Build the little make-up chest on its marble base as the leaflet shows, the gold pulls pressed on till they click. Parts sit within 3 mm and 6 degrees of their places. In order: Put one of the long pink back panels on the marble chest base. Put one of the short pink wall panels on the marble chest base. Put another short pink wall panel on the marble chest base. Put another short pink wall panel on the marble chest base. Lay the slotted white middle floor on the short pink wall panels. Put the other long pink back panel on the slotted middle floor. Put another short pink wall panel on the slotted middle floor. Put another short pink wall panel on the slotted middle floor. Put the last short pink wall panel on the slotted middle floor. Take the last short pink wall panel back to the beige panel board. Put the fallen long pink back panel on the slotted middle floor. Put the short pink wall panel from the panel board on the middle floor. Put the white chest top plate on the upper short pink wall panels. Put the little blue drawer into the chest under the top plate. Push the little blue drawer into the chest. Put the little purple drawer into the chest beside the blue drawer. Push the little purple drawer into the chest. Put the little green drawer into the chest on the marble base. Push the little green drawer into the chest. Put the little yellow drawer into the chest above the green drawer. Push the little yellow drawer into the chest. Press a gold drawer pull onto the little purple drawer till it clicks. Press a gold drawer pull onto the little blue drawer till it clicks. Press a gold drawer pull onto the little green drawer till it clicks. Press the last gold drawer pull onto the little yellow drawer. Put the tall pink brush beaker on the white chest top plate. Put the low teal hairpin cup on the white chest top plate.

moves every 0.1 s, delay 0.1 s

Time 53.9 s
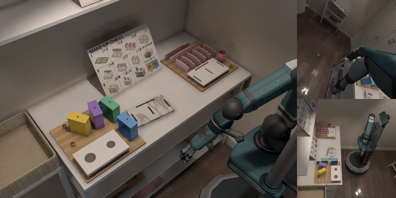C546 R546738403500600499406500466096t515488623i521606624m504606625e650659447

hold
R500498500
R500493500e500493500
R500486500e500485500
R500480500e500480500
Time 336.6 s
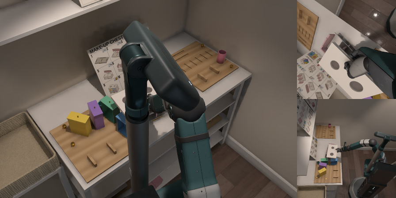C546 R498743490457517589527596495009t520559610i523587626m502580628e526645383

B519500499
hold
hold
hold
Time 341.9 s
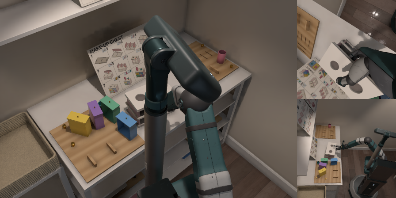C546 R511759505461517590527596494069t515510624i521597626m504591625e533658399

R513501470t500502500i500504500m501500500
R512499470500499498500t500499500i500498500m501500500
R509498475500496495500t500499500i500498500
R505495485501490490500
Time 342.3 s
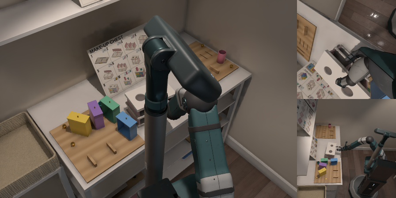C546 R516759493461517590528596494067t515508624i521592626m504588625e535652395

R501492493501484484500
R497488498501478479500
R496486499501474475500
R495485499501472474500
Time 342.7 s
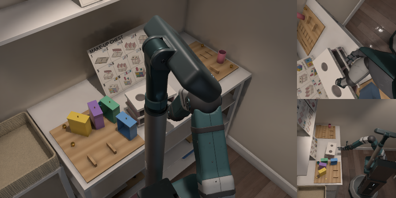C546 R516756488446527580550587504066t515506624i521588626m505588625e537648391

R494485499500471474500
R494485500500470475500
R493486499500470475500
R492486499501469476500
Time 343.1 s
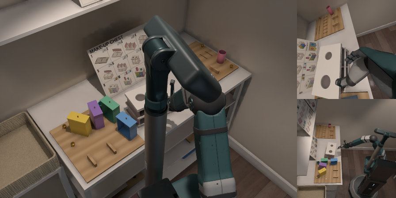C546 R513751487432551553572562533066t515506624i521588626m505588625e538645387

R492487499501468476500
R491489499500467476500
R490490499500467477500
R490491499500466478500
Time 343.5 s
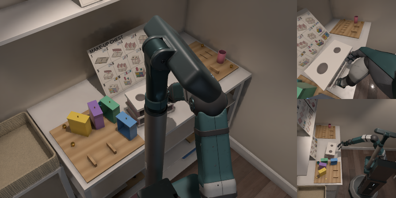C546 R510746485438576520565535568066t515506624i521588626m505588625e538643385

R490492499500465478500
R490494498500464478500
R489495497501463479500
R488497497501463480500
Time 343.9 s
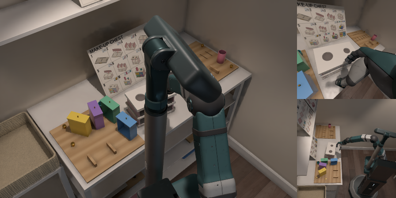C546 R507743484464593493530518594066t515506624i521588626m505588625e537644386

R488498496500463480500
R489498496501462480500
R489499495501461481500
R489500494501463482500
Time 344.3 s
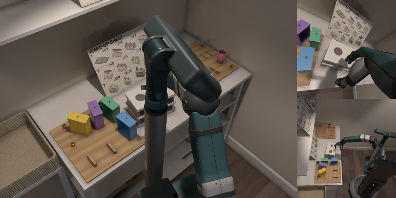C546 R504742482501599484478516596066t515506624i521588626m505588625e534646387

R490500495501465484500
R492500495501470487500
R494499496500477490500
R496500497500485493500
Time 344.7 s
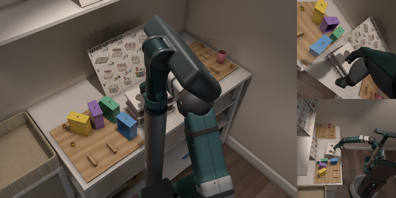C546 R501742480531595495437525574066t515506624i521588626m505588625e530647388

R498500498500491496500
R499500499500496498500
hold
hold
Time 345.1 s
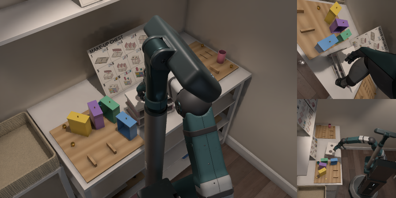C546 R500742480538592500428530562066t515506624i521588626m505588625e529648388

B499500505
B497500519
B494500537
R498499499 B491500548
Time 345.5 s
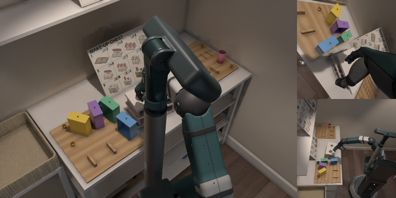C546 R496742479538592501426530561066t515506624i521588626m505588625e527648388

B491500547
B494500535
B497500517
R503500501
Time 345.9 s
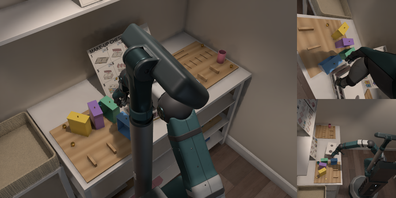C546 R473742470538592506419530551066t515506624i521588626m505588625e516648385

hold
hold
hold
R500501499500496498500 B500500500
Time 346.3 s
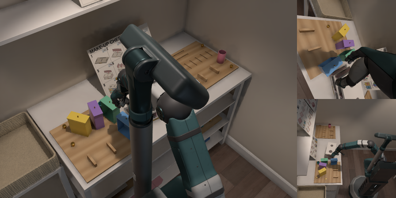C546 R473742470538592506419530550066t515506624i521588626m505588625e516648384

R499503499500492496500
R497507497500485494500
R496510496500477491500
R495512495500471489500
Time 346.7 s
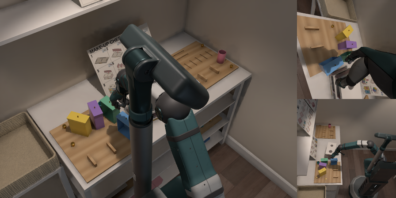C546 R472744470542590512415534539066t515506624i521588626m505588625e515649385

R495514494500467488500
R495514494499465488500
R496515494499466488500
R496514494499468490500
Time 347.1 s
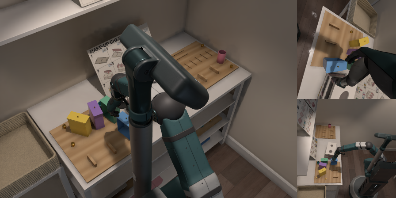C546 R470749468546582534414551496066t515506624i521588626m505588625e511652387

R497512495499471491500
R498509496499476493500
R498507497499481495500
R499505498499488497500
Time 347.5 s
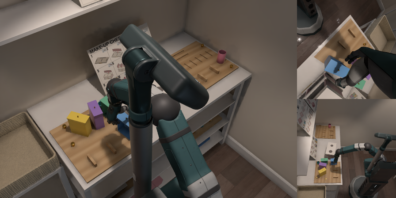C546 R468754467538577552431561460066t515506624i521588626m505588625e508655388

R500503499499493498500
hold
hold
hold
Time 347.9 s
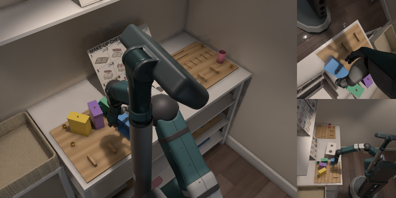C546 R468756466534576555439563451066t515506624i521588626m505588625e507656388

R502506504500500500500
R505513508
R507519510
R507522511
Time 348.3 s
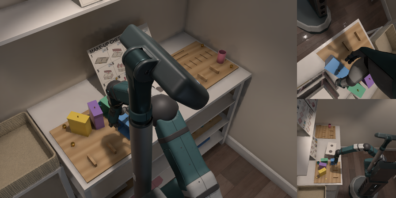C546 R469759468534576555439563451066t515506624i521588626m505588625e507658390

R508522513501500500500
R509520514
R507515511
R505511507
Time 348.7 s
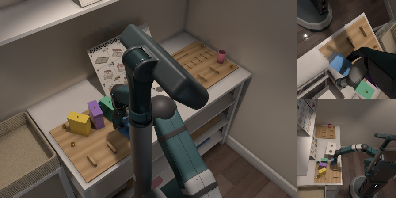C546 R472768474534576556440563451066t515506624i521588626m505588625e507664395

R503505504500500500500
hold
R500500500
hold
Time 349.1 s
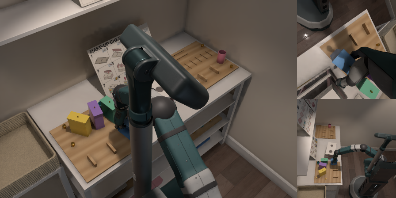C546 R474771476535575556440563451066t515506624i521588626m505588625e507667397

Rt500510500i500493500m499493500
Rt499523501i501486501m499489502
Rt499524500i502487501m499487500
Rt502531494i502482498m500483496
Rt504530491i500483497m501483495
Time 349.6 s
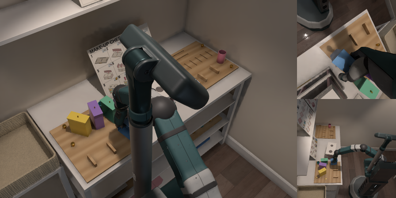C546 R474771476535575556440563451032t514528625i522574626m504576626e507667397

Rt505529489i499483496m501484494
Rt505527486i498484494m501485492
Rt504527486i498484494m500485492
Rt504527485i498484493m500485491
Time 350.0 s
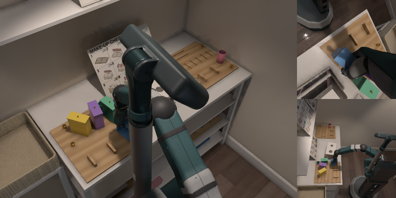C546 R474771476535575556440563451005t517542621i522562623m505562620e507667397

Rt503527485i499484493m500486491
Rt503528485m501486491
Rm501488493
hold
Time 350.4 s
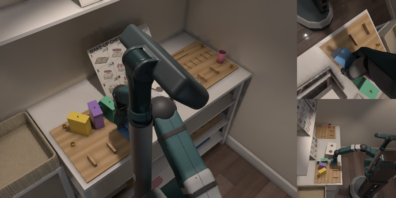C546 R473771476534575556440563452003t517540621i523560622m504557615e507667397

R501499500
R501494500
R500487500
R500478500
R500471499
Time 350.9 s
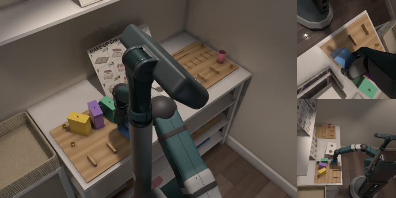C546 R473768476534575556440563452002t517540622i523559621m503556615e508665396

R500471499501502501500
R500474498502504502500
R500478495505509505500
R500481493508514509500
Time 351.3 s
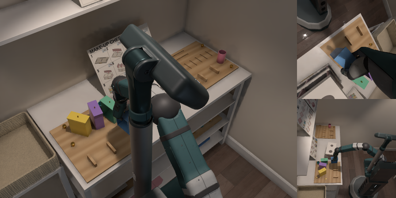C546 R473756475535575556437563454002t517540622i523559621m503556615e510659393

R501481490510518512500
R501479489510520514500
R500478488510520516500
R500478488510519518500
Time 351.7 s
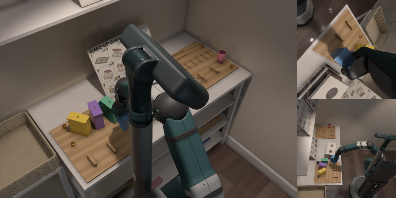C546 R474748472537573557419555481002t517540622i523559621m503556615e514648384

R500479488509519518500
R501479489507518519500
R501479490507516519500
R501481490506514519500
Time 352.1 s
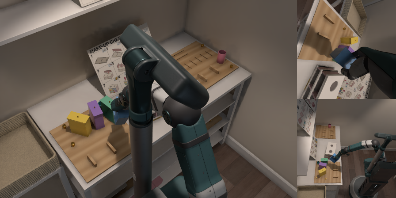C546 R474739467532576557406530514002t517540622i523559621m503556615e520638373

R502485491505511516500
R502488494503509512500
R501492496502506509500
R500495498502503505500
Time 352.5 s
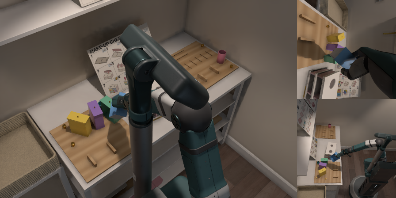C546 R474732463524578558406505533002t517540622i523559621m503556615e525633366

R500497499501501502500
hold
hold
hold
B503500492
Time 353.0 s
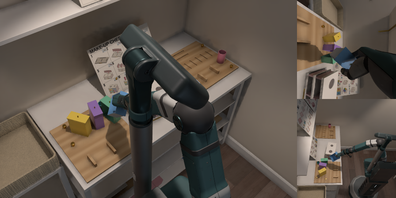C546 R474730463522578558406500535002t517540622i523559621m503556615e525633364

B508500477
R502500501 B513500460
B518499447
R501500500 B521499438
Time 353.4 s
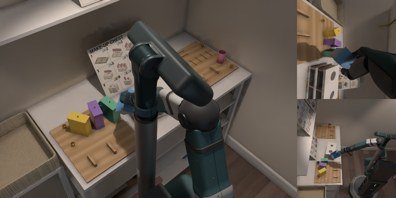C546 R486730468526578557409500541002t517540622i523559621m503556615e531633367

B523499434
R501499499 B523499433
B522499436
B519499443
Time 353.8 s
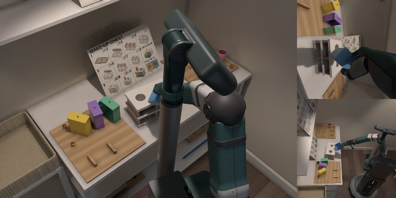C546 R524730479537578550419500558002t517540622i523559621m503556615e547633371

B515499455
B510499470
R498500500 B505500488
R497500500 B507500507
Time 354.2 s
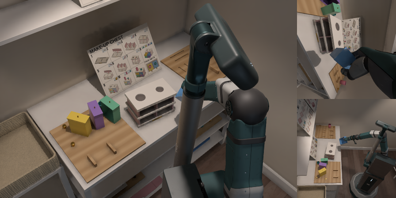C546 R552730482543578545428500569002t517540622i523559621m503556615e560632372

B517500526
R501499500 B528501542
B535501553
B537502554
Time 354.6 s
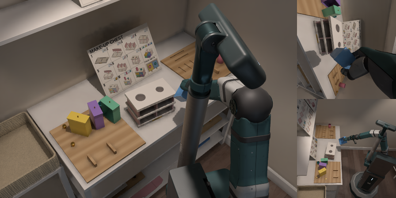C546 R548730484540578548423500564002t517540622i523559621m503556615e564633374

B532501548
B522501532
B510500514
R499499499
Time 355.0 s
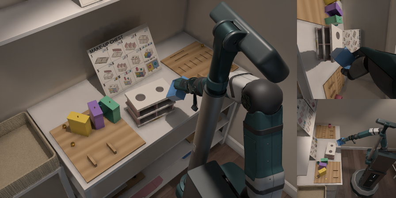C546 R540730486533578553415500553002t517540622i523559621m503556615e571633380

hold
hold
hold
hold
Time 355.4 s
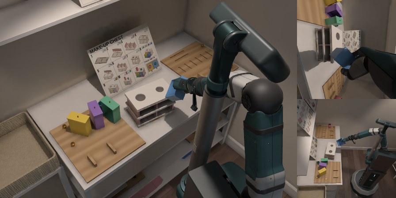C546 R540730486533578553415500553002t517540622i523559621m503556615e571633380

R500500499
hold
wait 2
R500503498501501502500
R500508497503503505500
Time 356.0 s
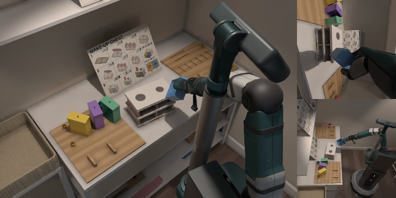C546 R540730486533578553415500553002t517540622i523559621m503556615e571633380

R500516495505506510500
R500522493506508514500
R501528491507509517500
R501533490509509520500
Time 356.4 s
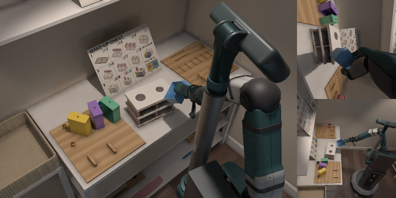C546 R540737484526579555421485559002t517540622i523559621m503556615e570634383

R501534489509509522500
R501534489509508522500
R502534489509507522500
R502535489509506522500
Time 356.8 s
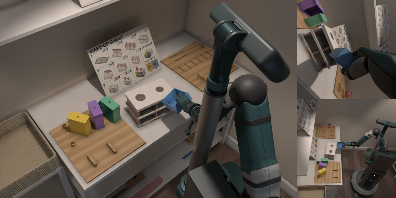C546 R540752480509577563440454565002t517540622i523559621m503556615e567642395

R502535490509505523500
R501534490509504522500
R501530492508502519500
R500526496506501516500
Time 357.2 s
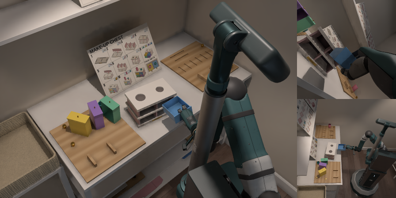C546 R540767475489568572465429562002t517540622i523559621m503556615e562662413

R496521504504500512500
R492517511503499507500
R492510512502499503500
R494505509
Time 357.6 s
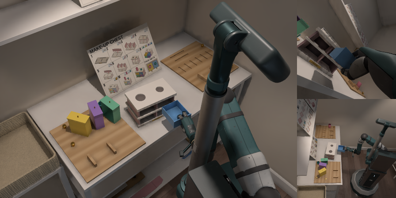C546 R538776477478560577480420557002t517540622i523559621m503556615e559678421

R497501505
hold
hold
hold
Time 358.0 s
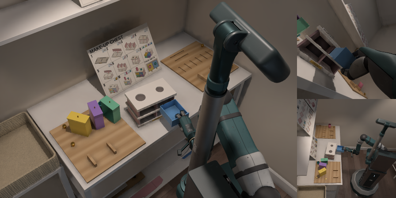C546 R536777480477560577480420556002t517540622i523559621m503556615e558680422

R499499504
R497499508
R496499508499500501500
R496499507
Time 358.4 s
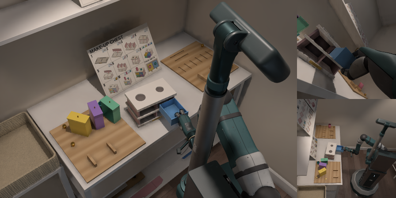C546 R535777482477560577480420556002t517540622i523559621m503556615e558680422

R496499507500500500500
R496499507
R496500506
R497500505500500500500
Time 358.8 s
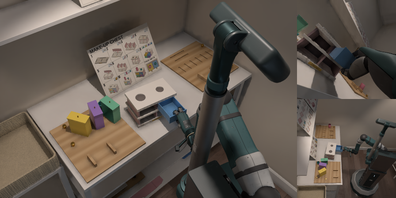C546 R533777485476560576480420557002t517540622i523559621m503556615e558680421

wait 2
R500499500
hold
R499500501
R497500505
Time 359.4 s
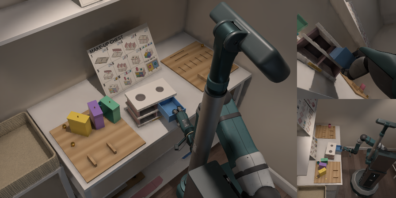C546 R533777486476560576480420557002t517540622i523559621m503556615e558680421

R493500511500499500500
R490500516
R489500518
R490500515
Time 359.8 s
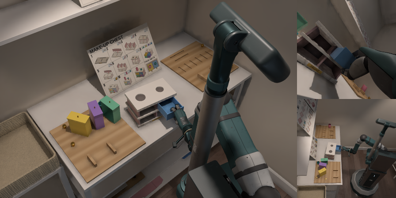C546 R530777491476560576479420557002t517540622i523559621m503556615e557681422

R493499511500499500500
R496499506
hold
hold
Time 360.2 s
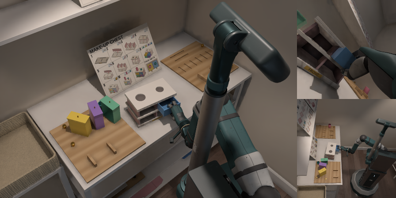C546 R527777496475560576479420556002t517540622i523559621m503556615e556683422

hold
Rt499492500i500508499m499510502
Rt499485500i499508499m499509500
Rt500482501i498511501m500513505
Rt499475502i497517503m501515506
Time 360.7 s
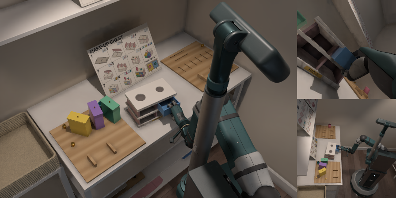C546 R527777496475560576479420556013t516535621i523563620m503562615e556683422

Rt499492502i499517503m501516505
Rt499502501i500517501m501516504
Rt500509501i501510501m500515503
hold
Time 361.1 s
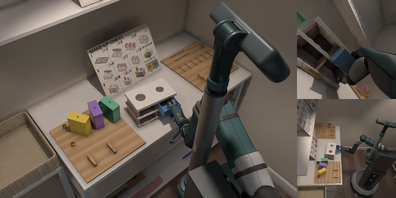C546 R526777496475560576479420556048t515519624i521583623m503580622e556683422

Ri500502501m500507502
Ri500502501
Ri500503501m501502501
hold
R500499499
R503496494500500500500
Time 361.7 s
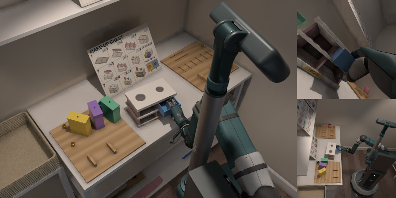C546 R526777496475560576479420556052t515525624i521591625m504592625e556683422

R506492489
R510487484500501500500
R512484481
R513483480500501500500
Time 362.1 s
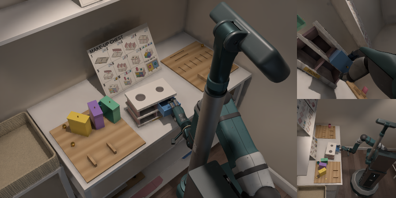C546 R529774492475560576479420557052t515525624i521592625m504592625e557678420

R512485480500501500500
R510492484498501500500
R509500488495501499500
R508507490493501499500
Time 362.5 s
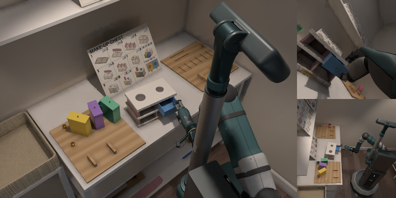C546 R534768483477561575480421558052t515525624i521592625m504592625e559671418

R507511491492501498500
R506512493491501498500
R506511493491501498500
R505508494494501499500
